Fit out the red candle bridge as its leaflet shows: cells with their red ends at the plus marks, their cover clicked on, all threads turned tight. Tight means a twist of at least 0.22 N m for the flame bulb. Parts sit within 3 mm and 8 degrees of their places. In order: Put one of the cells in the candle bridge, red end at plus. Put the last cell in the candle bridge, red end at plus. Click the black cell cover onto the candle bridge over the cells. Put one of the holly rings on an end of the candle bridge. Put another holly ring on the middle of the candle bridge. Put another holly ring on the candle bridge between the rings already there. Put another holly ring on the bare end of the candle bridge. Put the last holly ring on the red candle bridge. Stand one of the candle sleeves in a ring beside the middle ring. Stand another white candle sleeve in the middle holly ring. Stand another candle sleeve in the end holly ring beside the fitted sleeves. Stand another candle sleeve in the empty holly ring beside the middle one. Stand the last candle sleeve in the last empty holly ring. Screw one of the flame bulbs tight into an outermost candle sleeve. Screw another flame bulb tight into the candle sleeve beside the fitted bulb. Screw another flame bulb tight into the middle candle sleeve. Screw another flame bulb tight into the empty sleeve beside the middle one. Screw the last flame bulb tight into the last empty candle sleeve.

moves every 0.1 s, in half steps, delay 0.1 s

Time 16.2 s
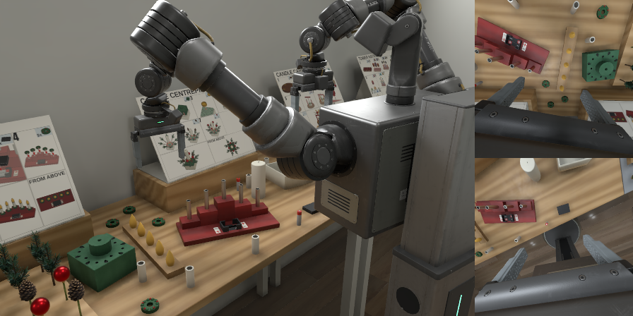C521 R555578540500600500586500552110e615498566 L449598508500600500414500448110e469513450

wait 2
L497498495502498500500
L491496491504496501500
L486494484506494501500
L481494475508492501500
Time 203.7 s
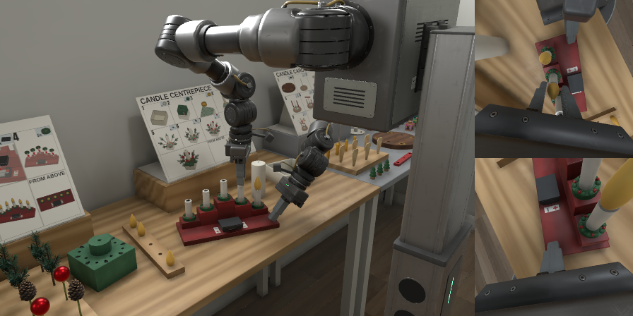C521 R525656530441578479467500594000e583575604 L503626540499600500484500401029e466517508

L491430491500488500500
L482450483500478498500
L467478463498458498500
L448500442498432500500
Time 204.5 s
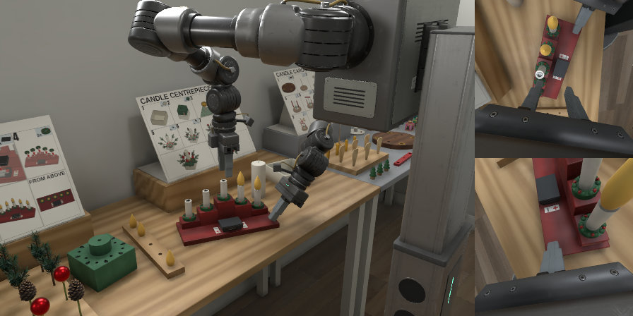C521 R525656530441578479467500594000e583575604 L490616525500600500545500411044e454513489

L434540412500400500500e467528390
L434538410500400500500
L438538410500400500500
L438538408500400500500
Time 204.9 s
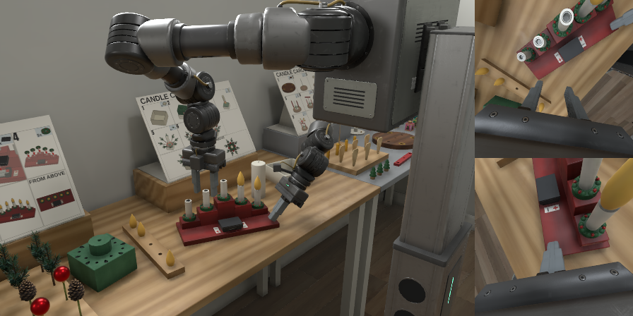C521 R525656530441578479467500594000e583575604 L476624507500600500592500461044e447519467

L440540409500400500500e499540377
L441540407500398500500
L446546410500404500500
L449554416500412502500
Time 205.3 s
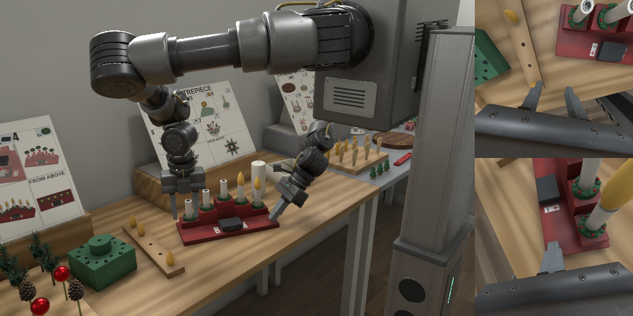C521 R525656530441578479467500594000e583575604 L464632488500600500595500531044e446526442

L463554436500434502500
L479544465500462500500
L492528487500484500500
L498512498
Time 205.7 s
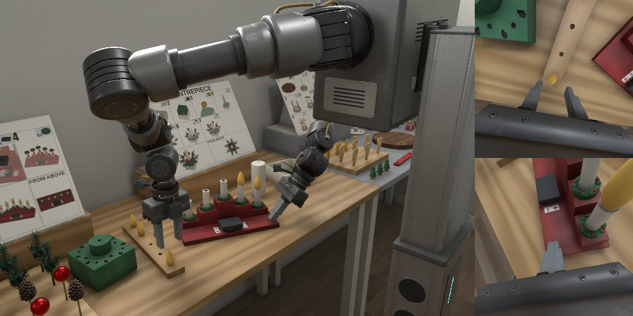C521 R525656530441578480467500594000e583575604 L456642475500600500571500571044e449532430

hold
hold
hold
L500518500
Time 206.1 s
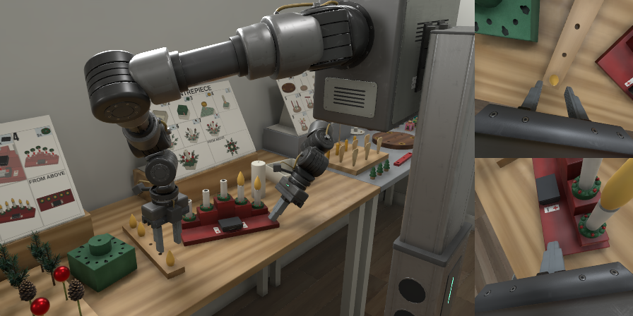C521 R525656530441578479467500594000e583575604 L456643475500600500569500572044e449532430

L500538500
L500554500
L500554502
L500542500
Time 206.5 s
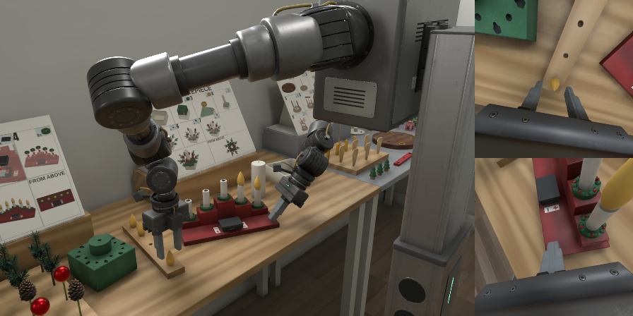C521 R525656530441578479467500594000e583575604 L456650475500600500569500572044e449536432

L500526500
hold
hold
hold
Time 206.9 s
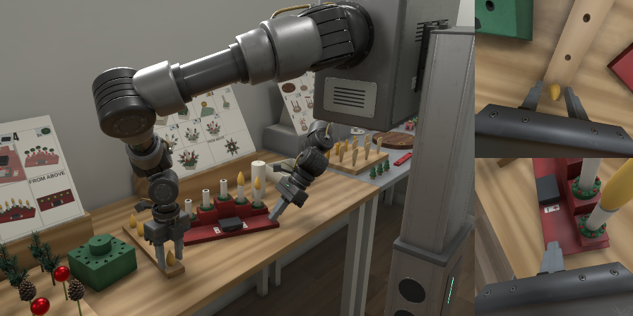C521 R525656530441578479467500594000e583575604 L456656475500600500569500572044e450540434

L498500502500500500460
L498500500500500500460
L500500500500500500462
L500500500
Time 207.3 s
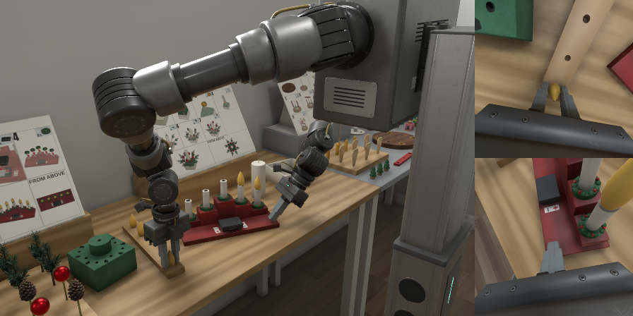C521 R525656530441578479467500594000e583575604 L456656475500600500569500572021e450540433

hold
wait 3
L500482500
L502462502500498500500e493470493
L506450513500484500500
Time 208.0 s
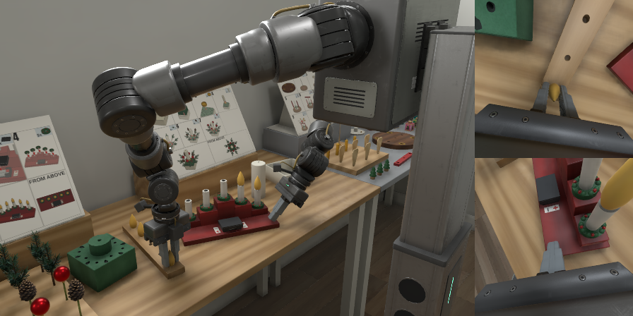C521 R525656530441578479467500594000e583575604 L456654475500600500569500572021e450538433

L514452528500466500500
L527450552500436500500
L538446574500410498500
L544442587498394498500
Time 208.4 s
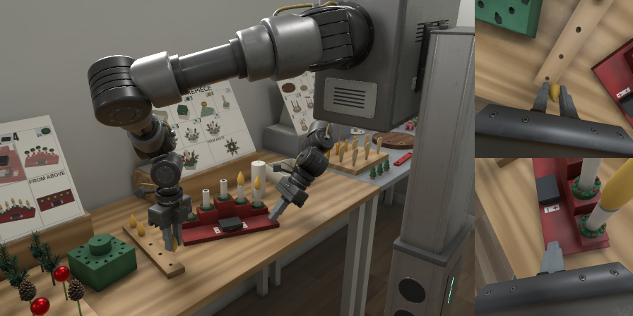C521 R525656530441578479467500594000e583575604 L459645480499600501551500586021e449535434

L546444587498392498500e492492582
L546444587498390500500e494488588
L546446585500390500500e498486589
L546444585500388500500
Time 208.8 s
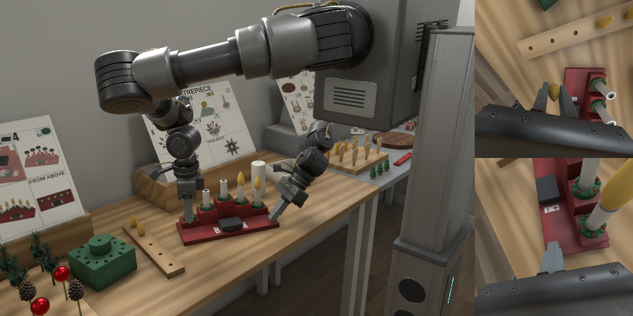C521 R525656530441578479467500594000e583575604 L470632499500600500470500596021e447533453

L546444587500390500500e506472600
L548444588500390498500e509454604
L546444587500388498500e517440609
L544446585500390500500e522438602
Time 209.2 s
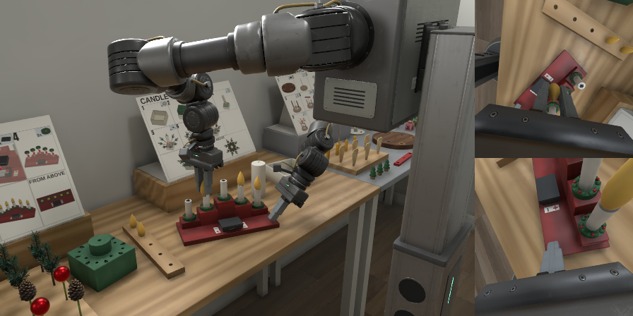C521 R525656530441578479467500594000e583575604 L479620517500600500413500549021e449525473

L545448583500392500500e530444601
L538460572500408498500e528466577
L530476557500426498500e523486554
L517490535500454498500e514500530
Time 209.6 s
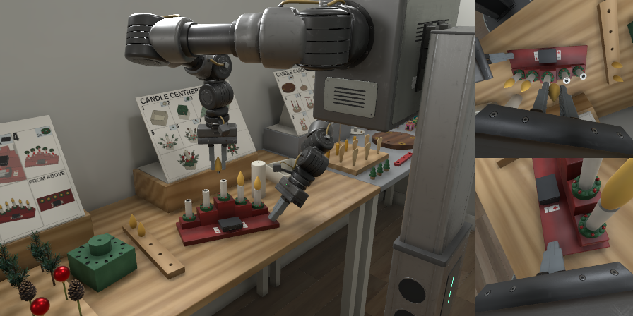C521 R525656530441578479467500594000e583575604 L487612531499600500401499489021e454517487

L508502515500478500500
L501510504
L500512502
L500510500
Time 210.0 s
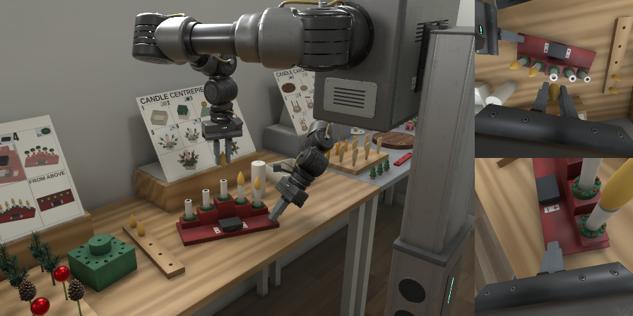C521 R525656530441578479467500594000e583575604 L490611535500600500405500467021e456518492

hold
hold
L498500500
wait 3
L498500502
hold
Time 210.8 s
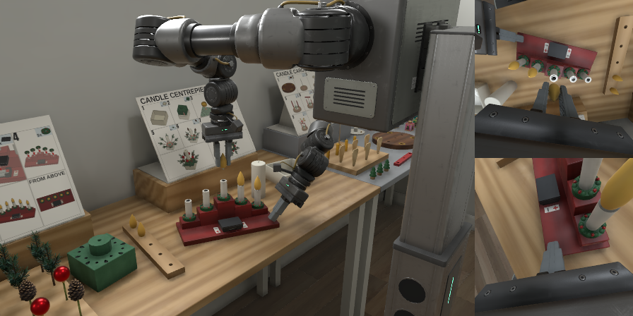C521 R525656530441578479467500594000e583575604 L490612535500600500405500468021e456519492

hold
hold
L498522500
L498542500
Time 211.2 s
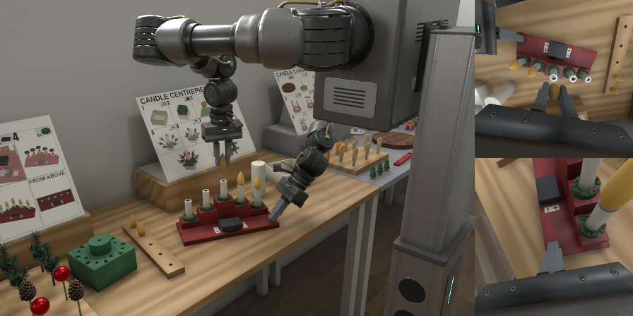C521 R525656530441578479467500594000e583575604 L489613536500600500405500468021e456520492

L500546498
L500534500
L500522500
L500514500
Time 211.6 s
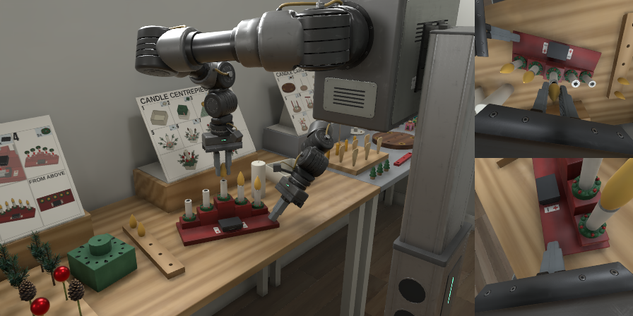C521 R525656530441578479467500594000e583575604 L489621535500600500405500468021e456525492

L500508500
L500506500500508500500
L498504500500548500500
L498504502500594500500e503484508
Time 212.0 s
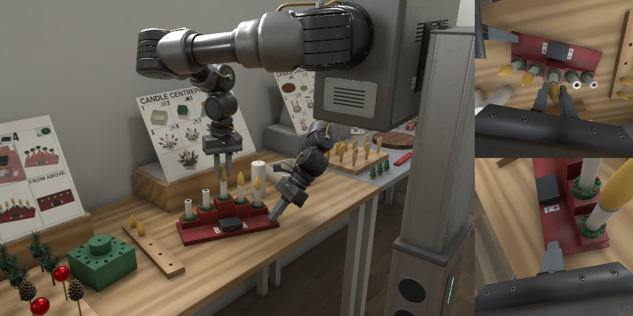C521 R525656530441578479467500594000e583575604 L489622535500600500404500472021e457526492

L498504502500622500500
L500504502500630500500e504476513
L500504502500630500500
L500504500500630500500
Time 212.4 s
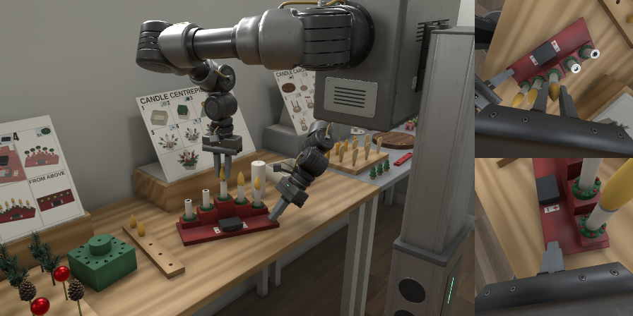C521 R525656530441578479467500594000e583575604 L489622535500600500421500561021e457521495

L500504500500630500500e506478513
L500504500500630500500
L500504500500630500500
L500504500500630500500e508478515
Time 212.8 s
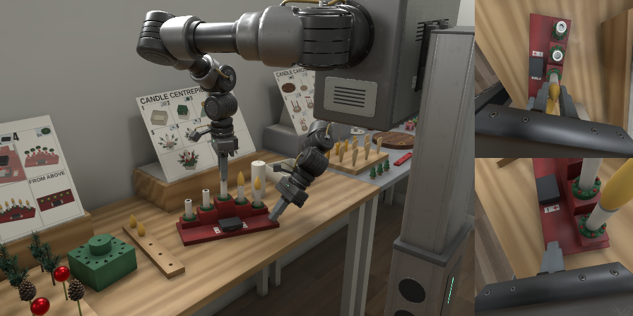C521 R525656530441578479467500594000e583575604 L489622535500600500487500599021e458518496

L500504500500630500500e503490508
L500504500500632500500
L500504500500630500500e500502502
L500504500500630500500e498506500
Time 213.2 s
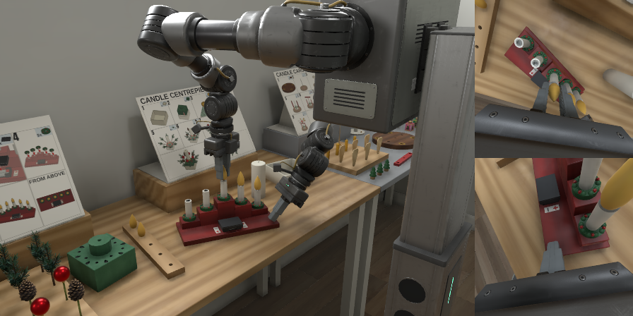C521 R525656530441578479467500594000e583576604 L489622535500600500570500571021e459515498

L500504500500630500500
L498504500500630500500e498504500
L498504500500630500500
L498502500500632500500e498506498
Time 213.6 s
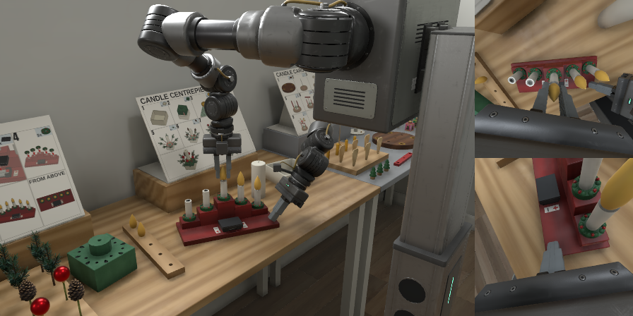C521 R525656530441578479467500594000e583576604 L489622535500600500598500478021e459515498

L498502500500630500500e498506500
L498502500500630500500
L498504500500628500500e500502502
L498504500500620500500
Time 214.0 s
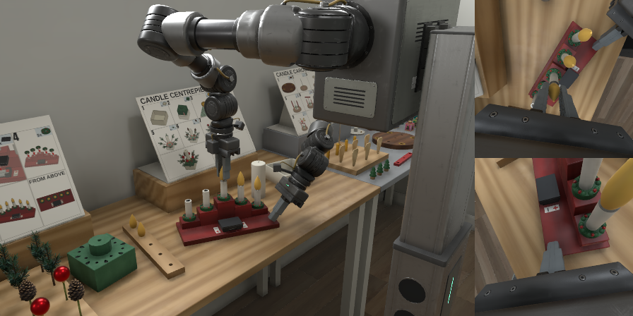C521 R525656530441578479467500594000e583575604 L490622535500600500554500416021e459515498

L498502500500582500500
hold
hold
L498502500500500500500
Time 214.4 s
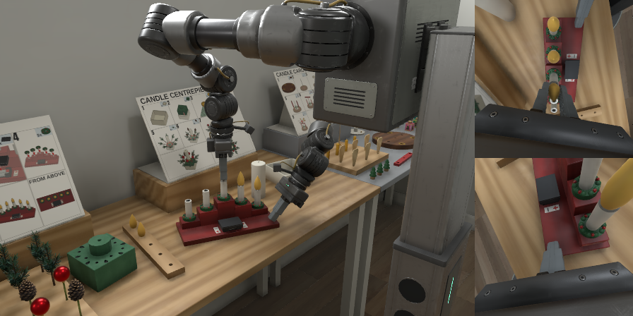C521 R525656530441578479467500594000e583576604 L490622535500600500509500400021e459514499

hold
hold
L498502500500500500510
L498502500500500500509
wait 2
L500500500500474500500
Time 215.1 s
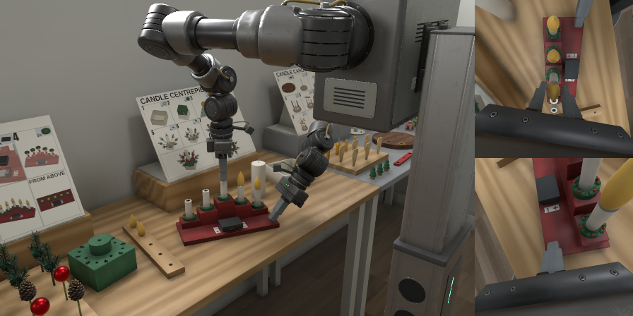C521 R525656530441578479467500594000e583576604 L489623535500600500509500400030e459514498

L502500500500426500500
L500500500500386500500
L500500502500372500500
L500502500500370500500
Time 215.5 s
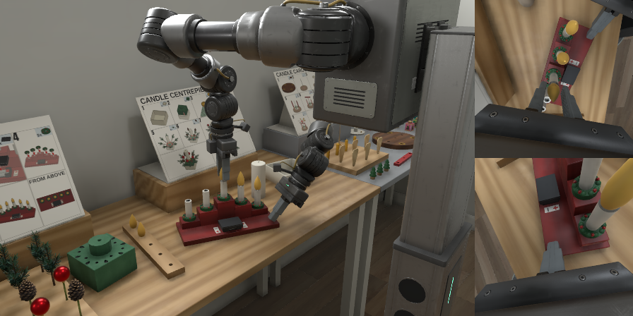C521 R525656530441578479467500594000e583576604 L489622535500600500550500414030e458517497

L500502502500370500500
L500502500500372500500
L498500500500372500500
L498500500500368500500e497516492
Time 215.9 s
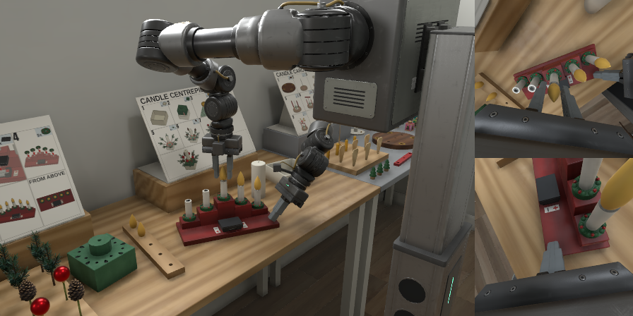C521 R525656530441578479467500594000e583576604 L490623535500600500599500485030e457522494

L500500500500368500500
L500500502500370500500
L500502500500372500500
L500502500500370500500e500508498
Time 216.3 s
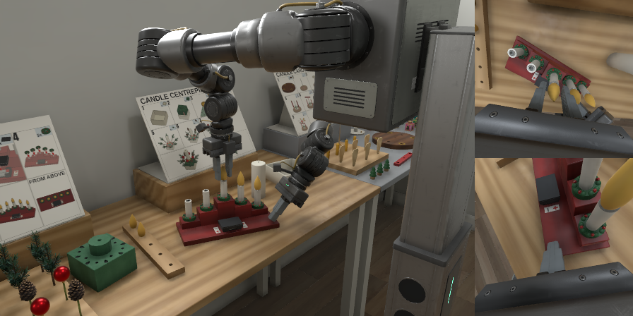C521 R525656530441578479467500594000e583576604 L490622535500600500573500569030e456526492

L500500500500370500500e501494504
L500500502500370500500
L500500500500372500500e502502502
L498500500500370500500e502500502
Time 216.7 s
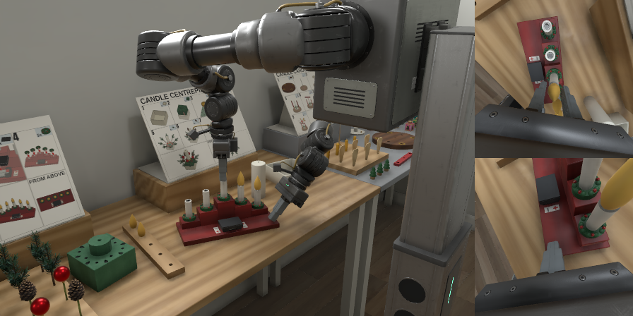C521 R525656530441578479467500594000e583575604 L490623535500600500492500600030e456528492

L498500500500370500500
L500500500500370500500e500502500
L500502500500370500500e500496502
L500500502500370500500
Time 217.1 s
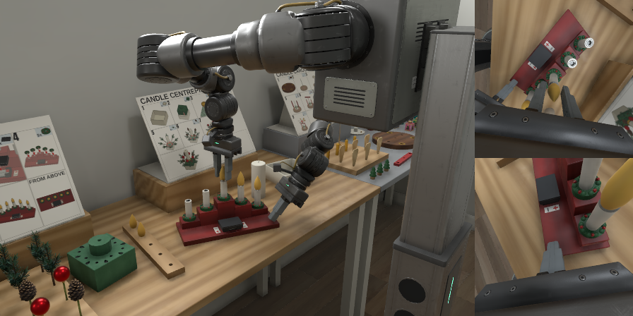C521 R525656530441578479467500594000e583575604 L489623535499600500411499546030e457528492

L500500500500368498500e500498500
L498500500500398498470e500490502
L498500500500446500500
L500500500500482500500
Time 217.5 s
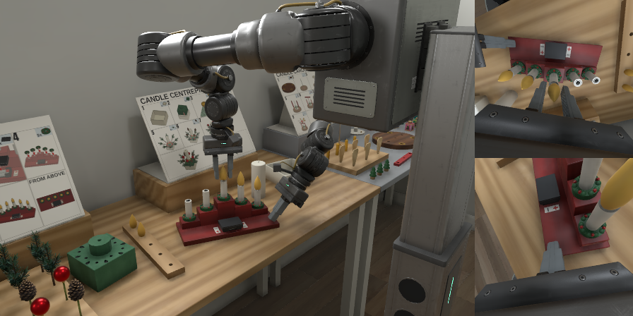C521 R525656530441578479467500594000e583575604 L489623535500600500405500470027e457527492

L500500500
hold
hold
L500500500500528500500
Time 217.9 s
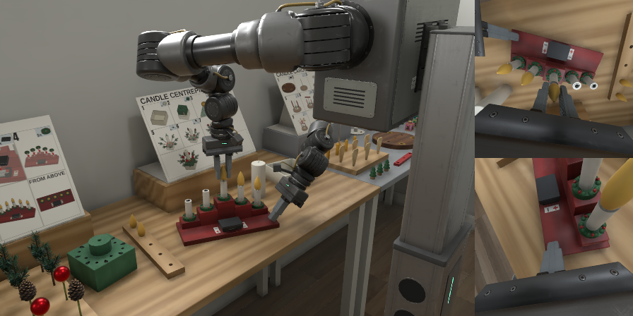C521 R525656530441578479467500594000e583575604 L489623535500600500406500467021e457527492

L500500500500576500500e501484506
L500500500500612500500
L500500500500628500500
L500500500498630500500e504476513
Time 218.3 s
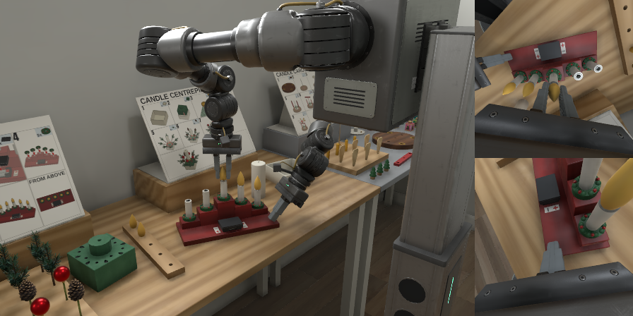C521 R525656530441578479467500594000e583575604 L489623535500600500405500532021e457524493

L500500500498630500500
L500500500500628500500
L500500500500630500500e505476511
L500500500500632500500
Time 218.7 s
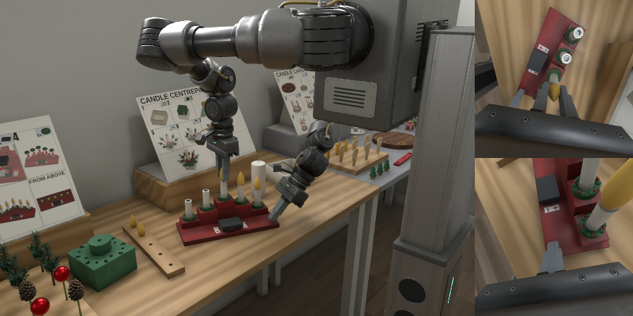C521 R525656530441578479467500594000e583575604 L489623535500600500455500589021e457521495

L500500500500630500500e510474518
L500500500500628500500
L500500500500630500500e505492509
L500500500500630500500
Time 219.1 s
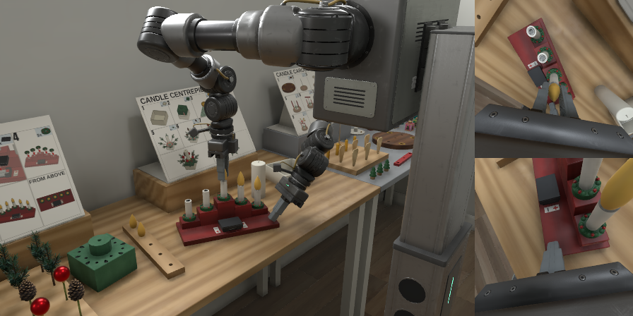C521 R525656530441578479467500594000e583575604 L489623535500600500552500585021e459516498

L500500500500632500500e500500502
L500500500500630500500e502504502
L500500500500630500500
L500500500500630500500e500502502
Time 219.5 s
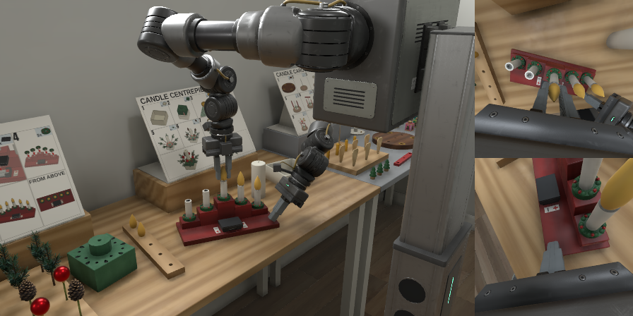C521 R525656530441578479467500594000e583576604 L489623535500600500597500523021e459516498

L500500500500630500500
L500500500500630500500e498502500
L500500500500630500500e498504500
L500500500500630500500
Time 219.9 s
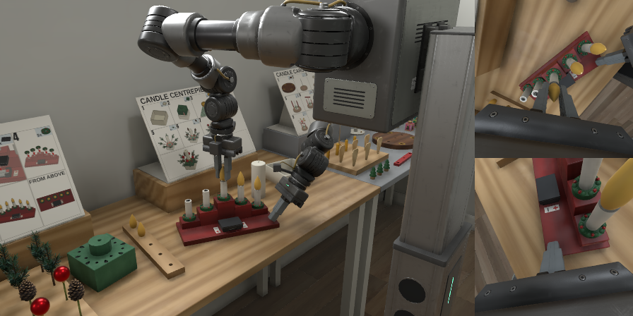C521 R525656530441578479467500594000e583576604 L489623535500600500578500438021e459515498

Re501502496 L500500500500630500500e498502498
L500500500500604500500
L500500500500556500500
hold
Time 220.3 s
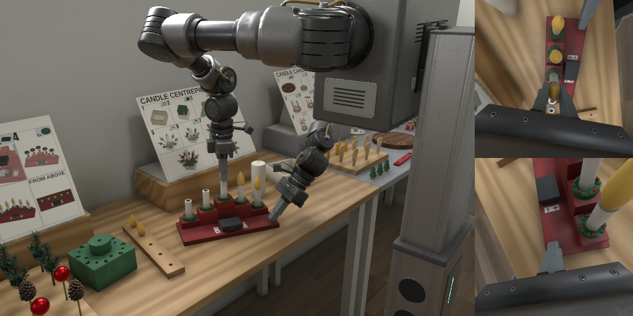C521 R525656530441578479467500594000e583576604 L489623535500600500512500401021e459516498

hold
hold
L500500500500500500510
L500500500500500500508
hold
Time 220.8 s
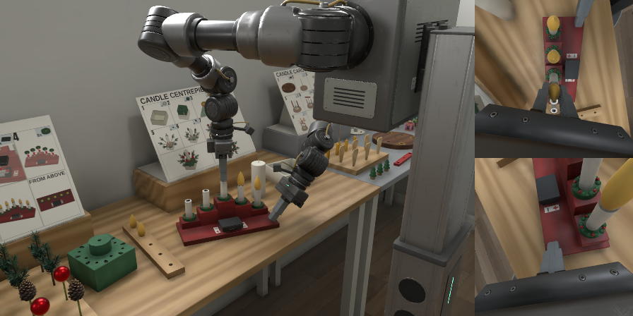C521 R525656530441578479467500594000e583576604 L489623535500600500509500400025e459515498

hold
L498500502500472500500
L498500502500424500500
L500502500500388500500
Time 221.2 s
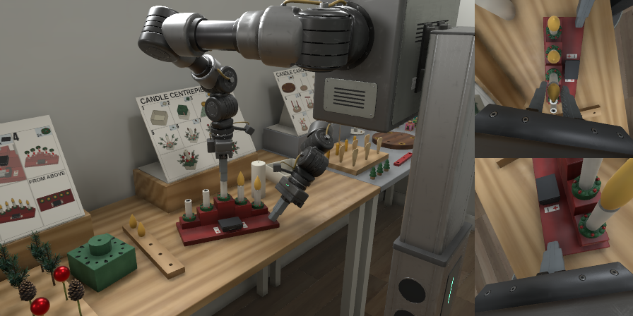C521 R525656530441578479467500594000e583576604 L489623536500600500522500402029e459517498

L500502498500374500500
L498500500502370500500
L498500500502370500500
L498500500500370500500
